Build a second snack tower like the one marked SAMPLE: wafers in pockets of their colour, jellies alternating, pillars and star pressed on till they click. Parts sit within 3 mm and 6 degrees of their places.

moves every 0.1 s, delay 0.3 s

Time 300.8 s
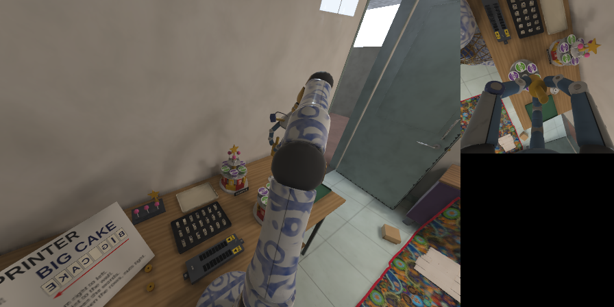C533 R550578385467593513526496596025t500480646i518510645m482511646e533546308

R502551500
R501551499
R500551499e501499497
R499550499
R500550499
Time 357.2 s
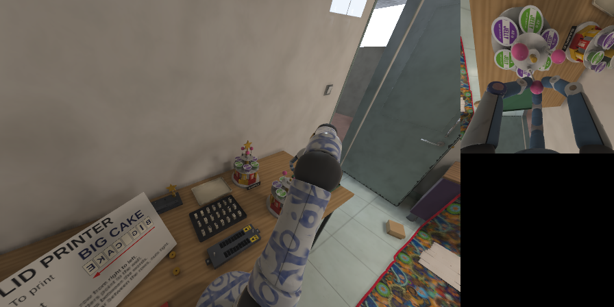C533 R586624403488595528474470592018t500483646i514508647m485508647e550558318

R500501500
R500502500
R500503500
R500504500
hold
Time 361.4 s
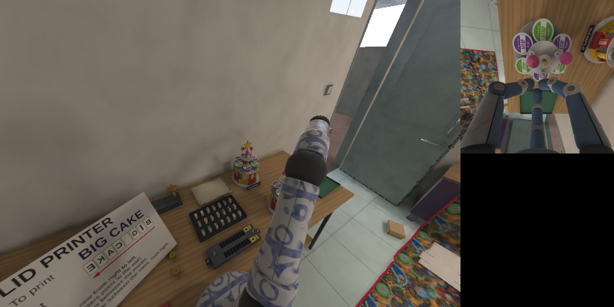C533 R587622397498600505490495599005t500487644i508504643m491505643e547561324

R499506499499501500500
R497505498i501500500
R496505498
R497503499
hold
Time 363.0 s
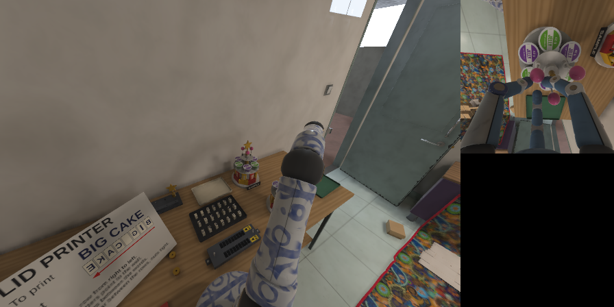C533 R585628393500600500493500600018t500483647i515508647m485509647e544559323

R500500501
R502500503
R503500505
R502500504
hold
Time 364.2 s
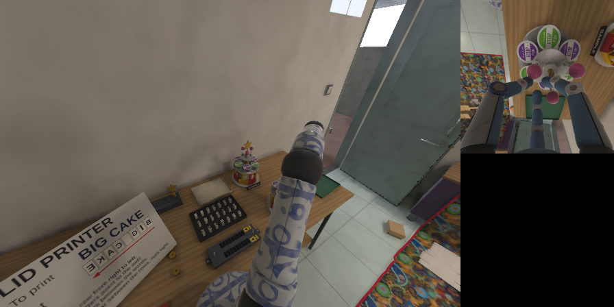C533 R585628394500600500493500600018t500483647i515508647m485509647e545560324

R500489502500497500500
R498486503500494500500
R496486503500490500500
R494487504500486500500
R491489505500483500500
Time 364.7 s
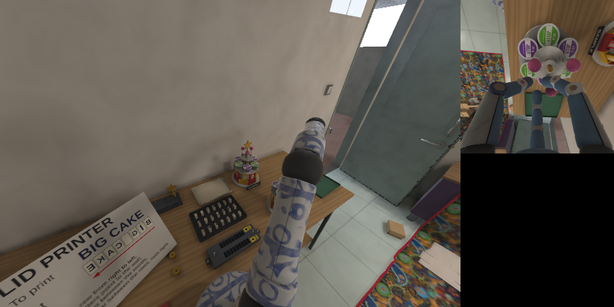C533 R586624395500600500490500599018t500483647i515508647m485509647e545561325

R489492507500479500500
R487494509500474500500
R486496510500471500500
R484498510500468500500
R483500510500466500500
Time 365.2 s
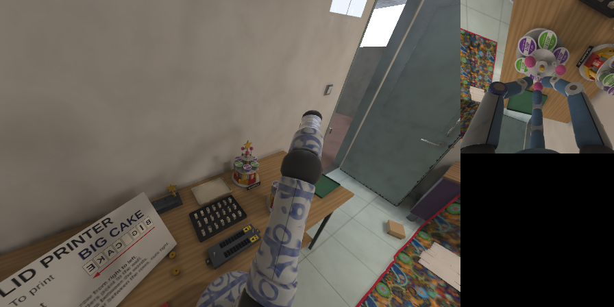C533 R582618398500600500459500591018t500483647i515508647m485509647e545561326

R483501511500466501500
R484502511500467501500
R484505511500466500500
R483507511500466500500
R483510511500466500500
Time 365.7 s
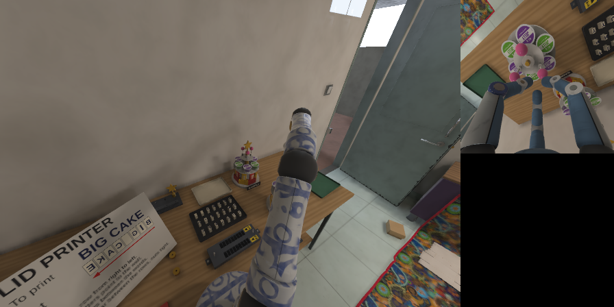C533 R573617404500600500414500551018t500483647i515508647m485509647e544563328

R485514510500468500500
R489516507500478500500
R495516502500488500500
R504512497
R510507493
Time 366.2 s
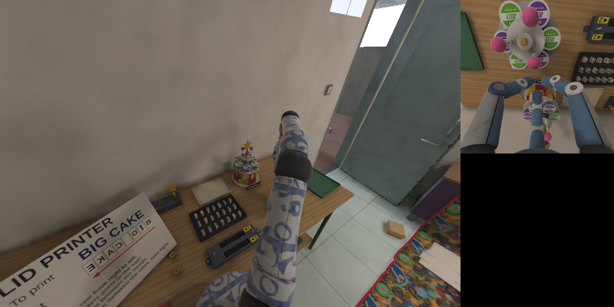C533 R565623409500600500400500492018t500483647i515508647m485509647e543566331

R508503494
hold
hold
hold
R502500499
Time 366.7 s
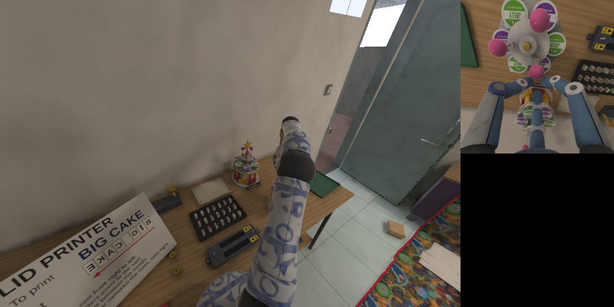C533 R567628408500600500401500485018t500483647i515508647m485509647e544565330

R503501498
R504501497
R504500497
R503499497
R503499497
hold
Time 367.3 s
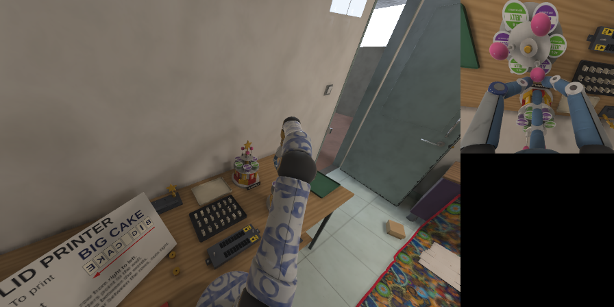C533 R568628407500600500401500486018t500483647i515508647m485509647e544565329

R501500499
hold
hold
R497499502
R495499504
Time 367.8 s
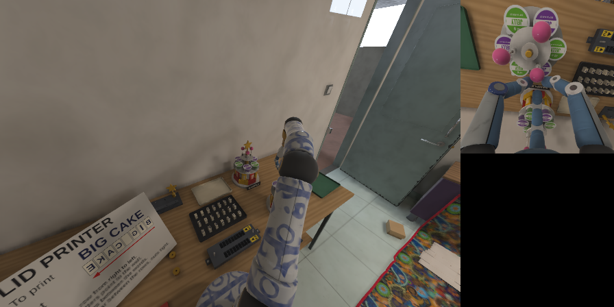C533 R569628406500600500401500486018t500483647i515508647m485509647e545564329

R496500504
hold
hold
hold
R497499502
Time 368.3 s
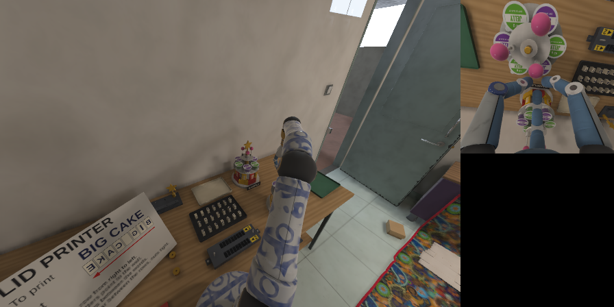C533 R568628407500600500401500486018t500483647i515508647m485509647e544565329

R494496503
R494491503500499500500
R496486501501497500500
R503483491500494500500
R511483480500490500500
R516487472500487501500
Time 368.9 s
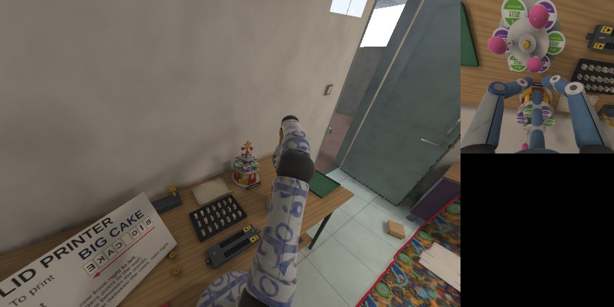C533 R566626408500600500401500485018t500483647i515508647m485509647e543565330

R519492468500485501500
R521496465500483500500
R523499462500481500500
R523507462499481500500
R521515466499483500500
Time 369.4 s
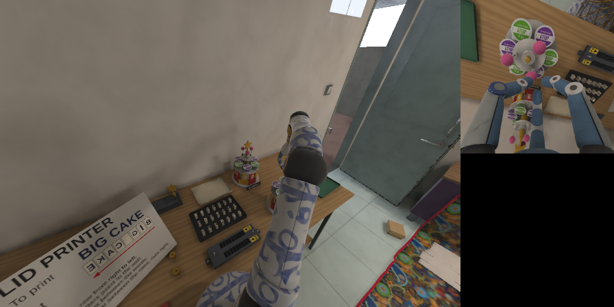C533 R572619397500600501406500466018t500483647i515508647m485509647e545557320

R513517477499489500500
R505515490499495500500
R500512504
R498508512
R498504510
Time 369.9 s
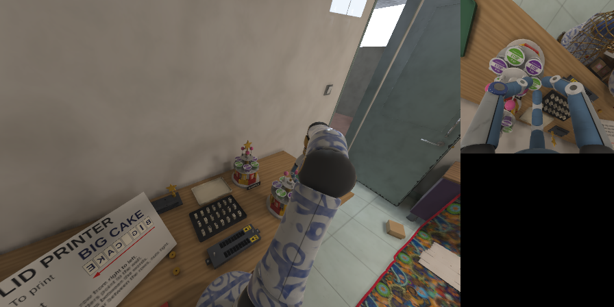C533 R582624379500600500421500439018t500483647i515508647m485509647e547550307

hold
R500500500501500500500
hold
hold
R498499502
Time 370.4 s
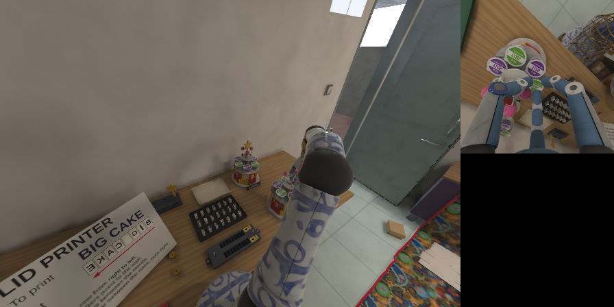C533 R582628382500600499422499438018t500483647i515508647m485509647e548552310

R498499504
R498499505
R499500505
R499500504
R498500504
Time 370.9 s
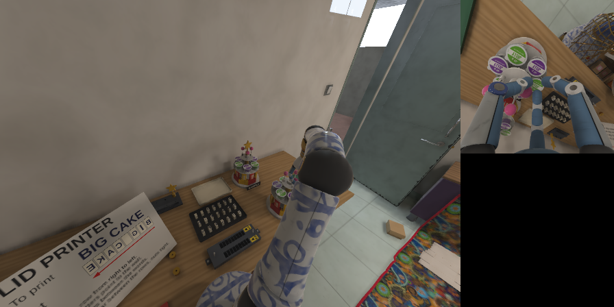C533 R581628383500600500422500438018t500483647i515508647m485509647e548552310

hold
hold
hold
hold
R501500497
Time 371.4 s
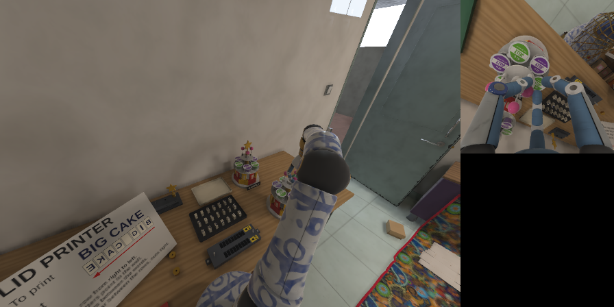C533 R581628385500600500422500438018t500483647i515508647m485509647e549553312

R502500494
R502500495
hold
hold
R502497494
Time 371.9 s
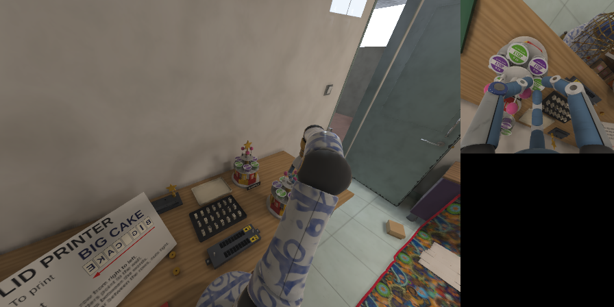C533 R581628384500600500422500438018t500483647i515508647m485509647e548552311

R501492489t500497500i502501500m498501500
R491478493500503500500t500495500i504503500m496502500
R477469500500508501500m496502500
R459479508501513501500
R445496512502517502500
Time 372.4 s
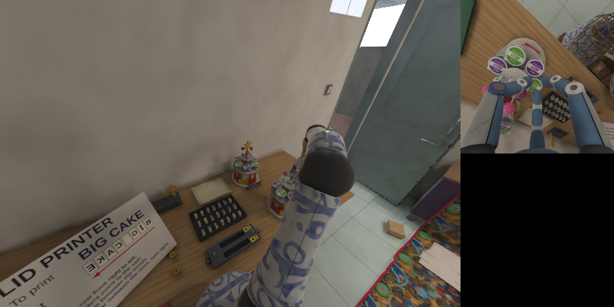C533 R581625381500600500421500439020t500482647i516509647m484509647e548551309

R439508514501519503500
R438512514501520504500
R438514514502520504500
R437514513502519503500
R437514513501519504500
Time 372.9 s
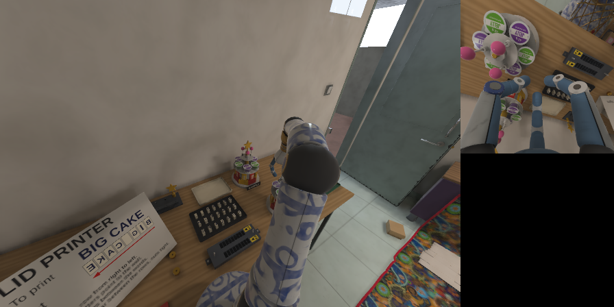C533 R555620386497600503407498463028t500478647i519511647m481511647e538546307

R438514514501520504500
R438515514502520504500
R437515514502520504500
R439514514501519505500
R438514514501519505500
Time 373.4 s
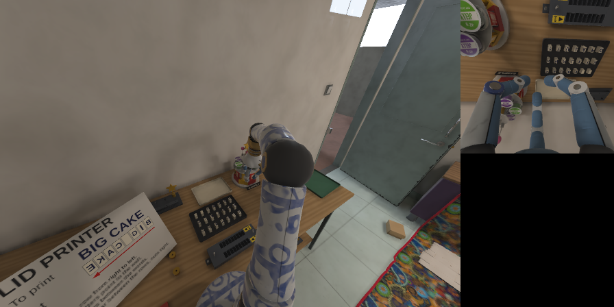C533 R521628394493599508400493500028t500478647i519511647m481511647e528546310

R438514514501519505500
R437514514501520505500
R438515514500520505500
R438515514500519506500
R438514514501519506500
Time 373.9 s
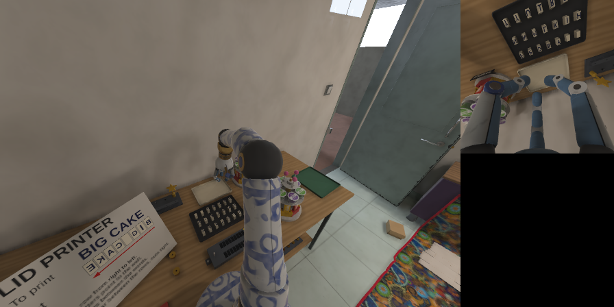C533 R487636401489599512408485535028t500478647i519511647m481511647e517551319

R438514514501519506500
R438515514500519506500
R439515515500519506500
R438515515500520506500
R438515515500519507500
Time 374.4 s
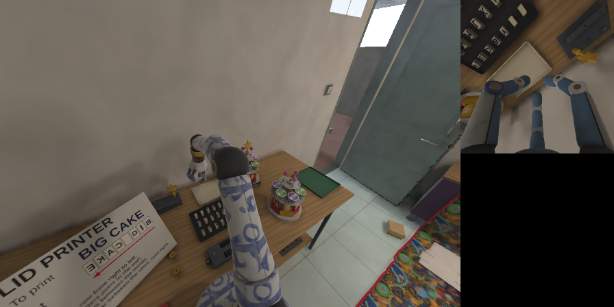C533 R453644409484597516428478566028t500478647i519511647m481511647e501561329

R440516514500518507500
R446518514500517506500
R462518510501512505500
R479515506501506503500
R492507503501503502500
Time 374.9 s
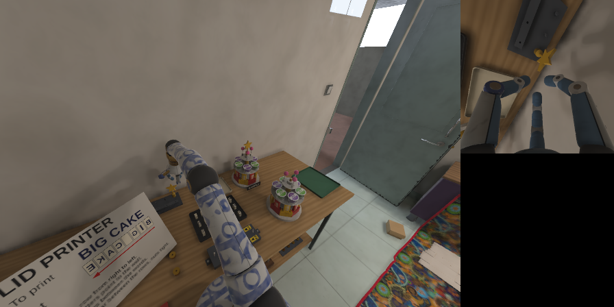C533 R420653416480596520458474587028t500478647i519511647m481511647e480582336

hold
hold
hold
R500500501
R500502501
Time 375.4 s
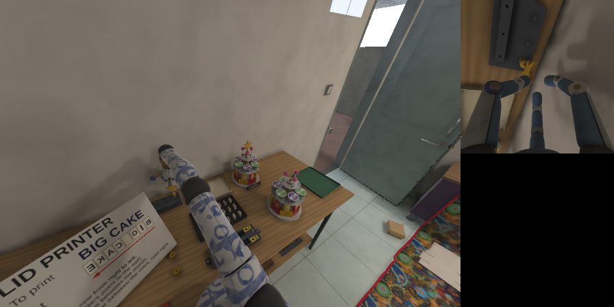C533 R411658418479595522467472590028t500478647i519511647m481511647e472597339

R501510499
R501519497
R501522497500499501500
R501520499
R501511500500500500500
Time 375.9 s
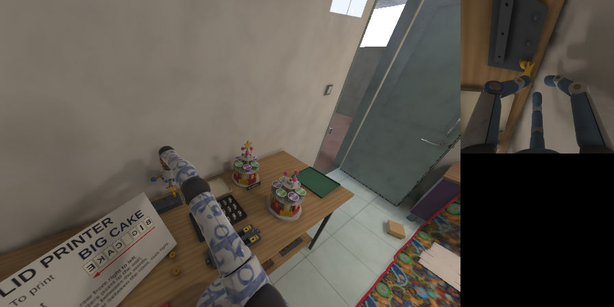C533 R411661418479595522467472590028t500478647i519511647m481511647e472596339

hold
hold
Rt500503500i497498500m503499500
R500500500t500505500i495497500m505498500
Rt500505500
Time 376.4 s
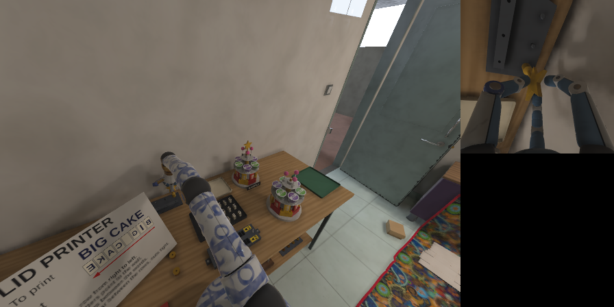C533 R411668418478595522467471590028t500478647i519511647m481511647e472596339

Rt500505500i495497500m505497500
Rt500505500i495497500m505497500
Rt500505500i495497500m505497500
Rt500500499i495496499m505497499
Rt500499499i494496499m506496499
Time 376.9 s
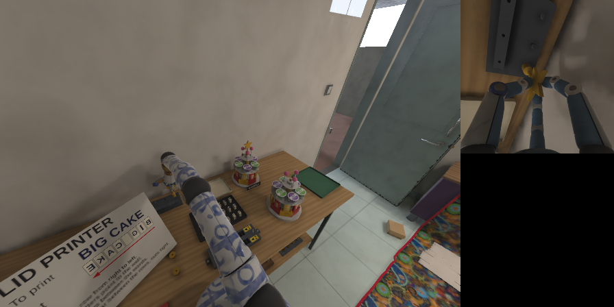C533 R411668418478595522467471590016t500484647i513508647m486508647e472597339

Ri494495499m506496499
Ri494496499m505496499
Ri498498499m502498499
Rt500505498i494496496m505496497
R500499500t500506498m506496496
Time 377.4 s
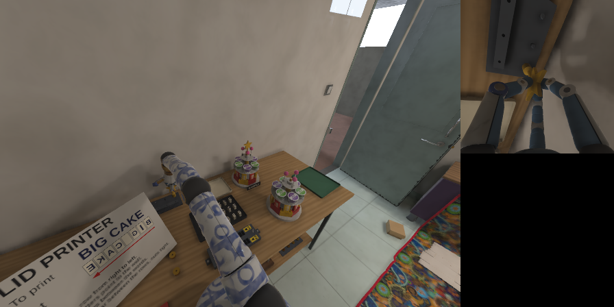C533 R411668418478595522467471590008t500483647i508505648m492505647e472597339

R500496500i494496496
R500491500t500506498i494496496
R500486500
R500484500
R500490500
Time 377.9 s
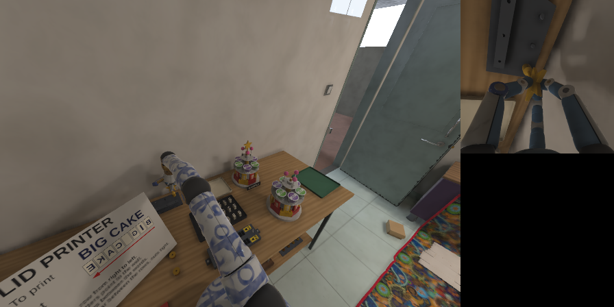C533 R411667418478595522467471590006t500483647i506504647m493504647e472596339

hold
hold
R500497500t500508496i492495495m508495495
R500494500t500514493i484490489m516491489
Rt500521488i476486481m524486481
Rt500522488i475485479m525486480
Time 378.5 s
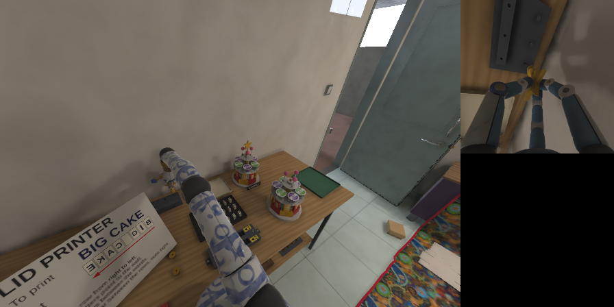C533 R411662418478595522467471590005t500484647i506504647m493504646e473595338

hold
hold
R502490500500501500500
R506480499499503500500
R518468498497508501500
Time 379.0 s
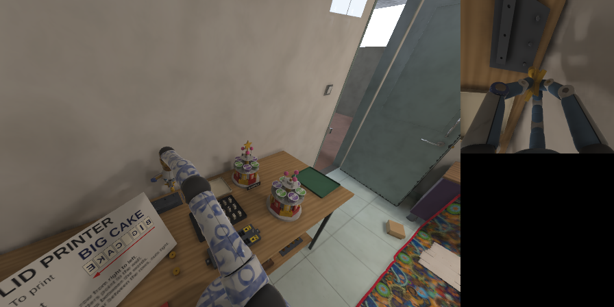C533 R411660418478595522467471590002t500485646i505503646m495504646e473595338

R532462497496515502500
R546464494494522502500
R555470493493526502500
R560475493492528502500
R561477493492529501500e529468488
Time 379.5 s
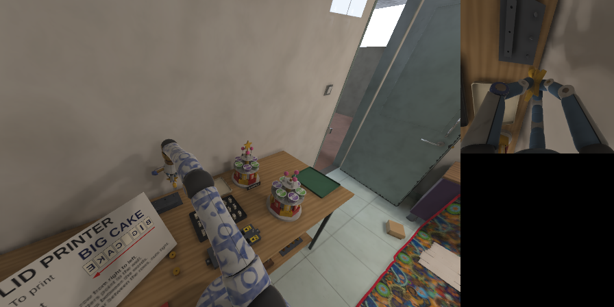C533 R419648417479595522479474594002t500485646i505503646m495504646e477584336

R561478493492530501500e527473487
R561478493493530501500
R561478493494530501500
R561478493494530500500
R561478493494530500500
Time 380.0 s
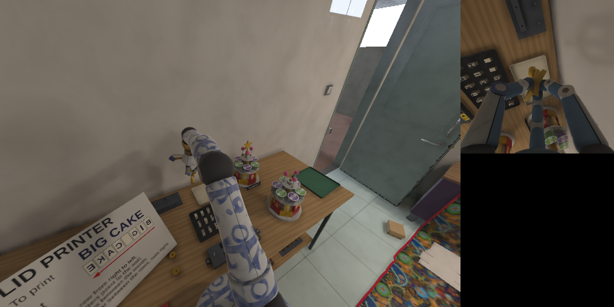C533 R450635413486597518530487594002t500485646i505503646m495504646e492564328

R561478494495530500500
R561478493495530500500
R561479493496530500500
R561479494496530499500
R561478494496530499500
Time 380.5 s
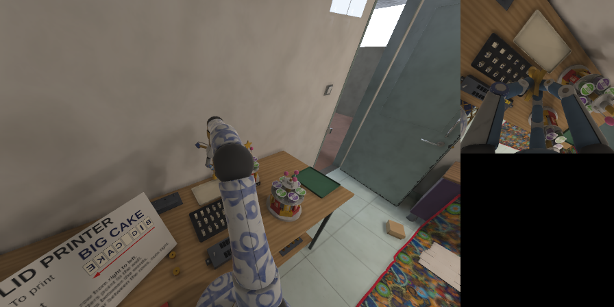C533 R484623409493599515576496564002t500485646i505503646m495504645e503554320

R560478494497530499500
R560478493498530498500
R560479493498530498500
R560479494498530498500
R560479494499530498500
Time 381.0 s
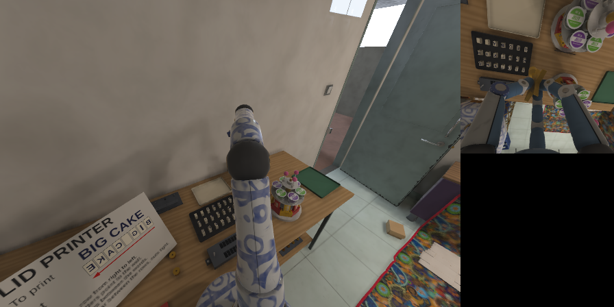C533 R517611405499599511599499514002t500485646i505503646m495504645e511550318

R560479493500530498500
R561479493500530497500
R561482493500530497500
R557493494501528497500
R553506494501526497500
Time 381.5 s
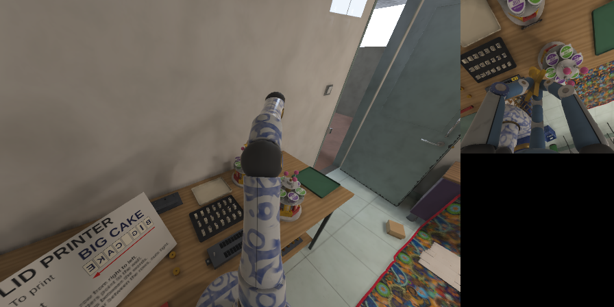C533 R550599401506600507591497458002t500485646i505503646m495504645e520553322

R537525496501518498500
R520540498500510498500
R507536498500504498500
R501524499
R499512500
